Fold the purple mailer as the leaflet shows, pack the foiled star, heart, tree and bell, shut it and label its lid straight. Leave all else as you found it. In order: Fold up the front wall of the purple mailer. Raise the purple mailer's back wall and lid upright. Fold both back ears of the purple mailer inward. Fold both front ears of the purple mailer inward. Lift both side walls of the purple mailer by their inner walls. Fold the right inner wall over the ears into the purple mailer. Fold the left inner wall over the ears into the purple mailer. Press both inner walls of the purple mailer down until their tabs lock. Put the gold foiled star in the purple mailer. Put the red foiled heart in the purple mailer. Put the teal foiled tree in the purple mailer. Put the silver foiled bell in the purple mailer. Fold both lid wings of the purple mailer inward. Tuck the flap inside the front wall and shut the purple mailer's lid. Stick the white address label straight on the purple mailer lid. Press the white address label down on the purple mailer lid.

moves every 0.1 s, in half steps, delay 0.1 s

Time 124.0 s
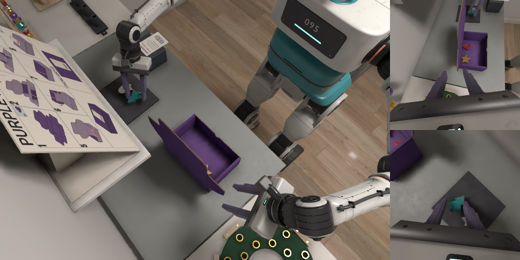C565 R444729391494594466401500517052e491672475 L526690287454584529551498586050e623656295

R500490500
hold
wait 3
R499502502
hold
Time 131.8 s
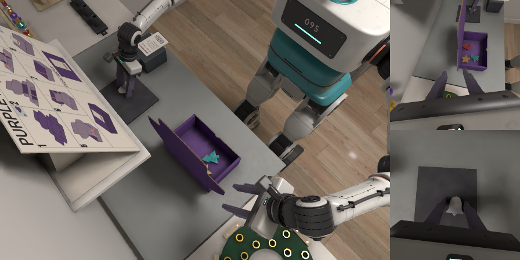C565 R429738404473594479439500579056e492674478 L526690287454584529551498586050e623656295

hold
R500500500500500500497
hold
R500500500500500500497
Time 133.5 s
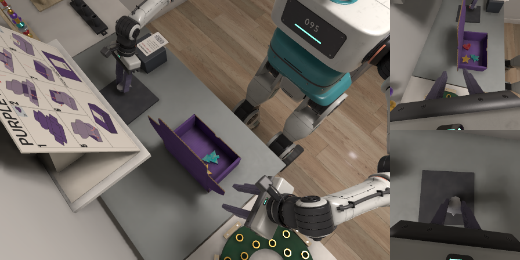C565 R429729404473594479439500579039e492672479 L526690287454584529551498586050e623656295

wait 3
R500500500
hold
R499500502
hold
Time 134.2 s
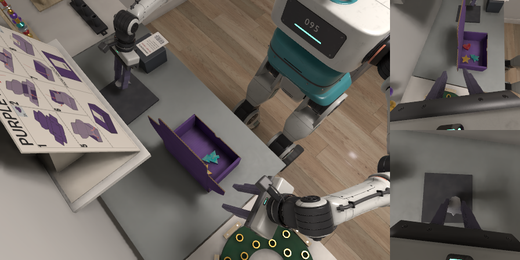C565 R429725404473594479439500579039e491670478 L526690287454584529551498586050e623656295

hold
hold
R546486474e499492504
R592474447500498500500
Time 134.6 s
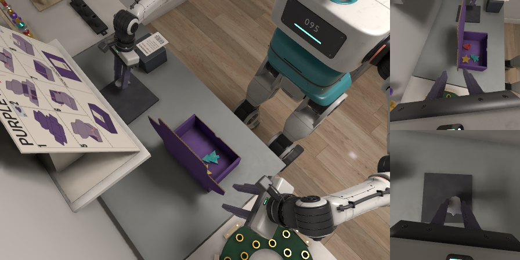C565 R430725403473594479439500579039e491670478 L526690287454584529551498586050e623656295

R611468437500496500500
R611470437500496500500
R611470437500496500500
R613470436500496500500
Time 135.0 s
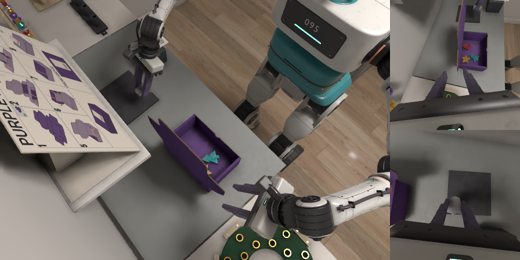C565 R454718390473594478437500578039e491670477 L526690287454584529551498586050e623656295

R610474433501496498500e494498439
R605478429500496497500
R602486421498496499500
R597494414500496500500
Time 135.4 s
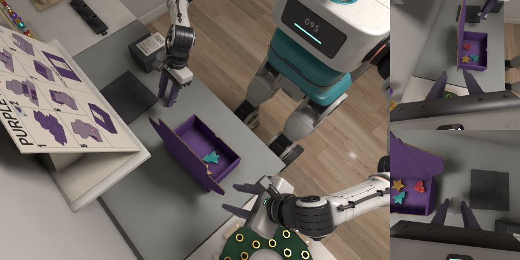C565 R477713374473594478435500576039e489670464 L526690287454584529551498586050e623656295

R595498410501494498500
R592504410
R581524414498496499500e528508411
R565550424e531518429
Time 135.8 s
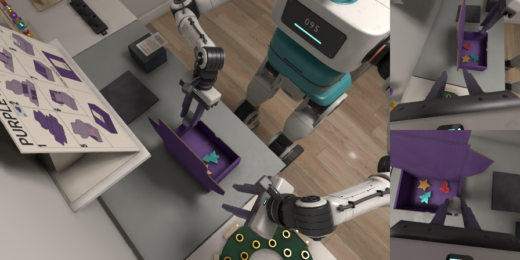C565 R498713355474594477433500574039e493672441 L526690287454584529551498586050e623656295

R533584446e527534462
R503608471e519544493
R490598487
R490572494499498502513
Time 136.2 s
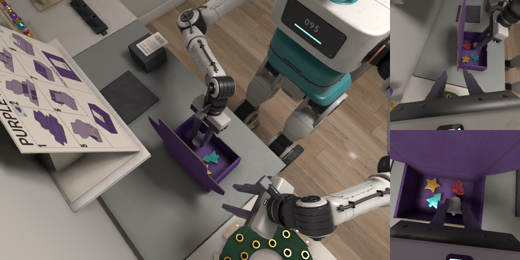C565 R504732345475594477432500574039e499678431 L526690287454584529551498586050e623656295

R493538496
hold
R499500502498500499500
hold
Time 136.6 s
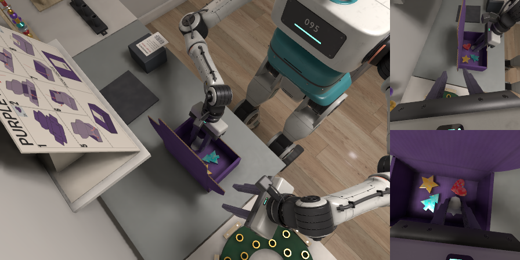C565 R503739344474594477432499573044e500682432 L526690287454584529551498586050e623656295

hold
R500492500
R506450505
R514402512
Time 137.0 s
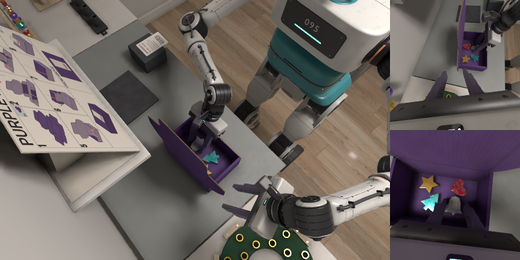C565 R503737344475594477432500573052e500682432 L526690287454584529551498586050e623656295

R515380516
R514388514e488446487
R509430508
hold
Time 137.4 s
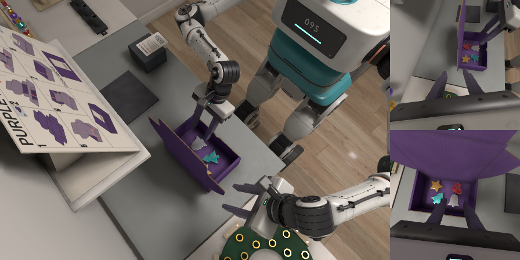C565 R506713347474594476432500573052e497673431 L526690287454584529551498586050e623656295

hold
R500502500
R493500505500496500500 L499502502
R462492523494472500500 L495512506500498500500
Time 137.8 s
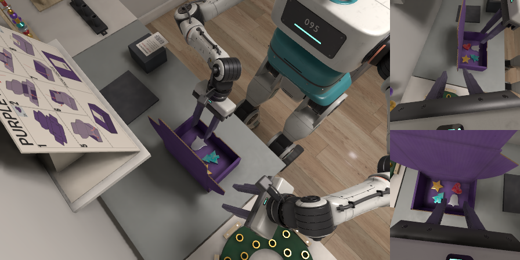C565 R506712347475594476431500573052e497671430 L526690287454584529551498586050e623656295

R427484546490448502500 L491524513501494498497
R411482558489436501500 L490526515
R412480557487434500500 L491524511500498500500
R412480554486434501500 L491522508
